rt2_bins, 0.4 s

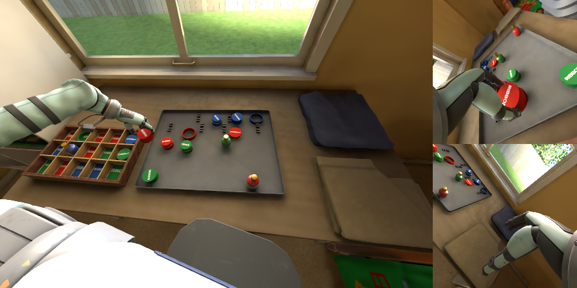R 298 -363 342, -1 0 -100, 92 39 -1, 81, tips 13 -10 103, 18 89 104, 3 90 105. L 384 410 125, 0 -1 -100, -41 91 -1, 30, tips 13 -9 104, 13 -66 105, 5 -38 53. Camera 156 26 549, 51 22 -83, 32 -95 -6

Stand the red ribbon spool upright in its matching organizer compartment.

0 128 128 128 128 128 128 0 128 128 128 128 128 128 128 128 128 125 206 127 128 128 186 207 128 128 128 128 128 128 128 128 128
